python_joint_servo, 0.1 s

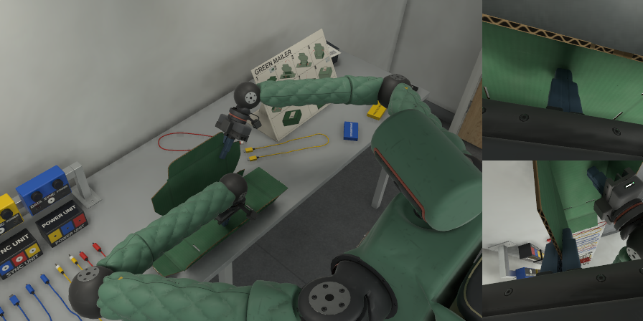R joints 71 47 -73 108 105 -65 -34, 734 -80 191, -7 65 -76, -99 2 11, 3. L joints 75 33 -97 119 59 -83 89, 629 14 16, 21 0 -98, 0 100 0, 0. Torso joints 675. Base. Camera -109 674 1296, 50 -50 -71, -71 -70 0
right.servo_j([1.242, 0.825, -1.279, 1.877, 1.829, -1.130, -0.588])
right.gripper.move(0.003)
left.servo_j([1.310, 0.576, -1.698, 2.076, 1.030, -1.442, 1.558])
left.gripper.move(0.000)
torso.move(0.675)
base.move(0.000, 0.000, 0.000)

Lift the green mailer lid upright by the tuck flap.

right.servo_j([1.255, 0.792, -1.291, 1.802, 1.884, -1.156, -0.618])
right.gripper.move(0.000)
left.servo_j([1.301, 0.574, -1.705, 2.068, 1.013, -1.430, 1.558])
torso.move(0.672)
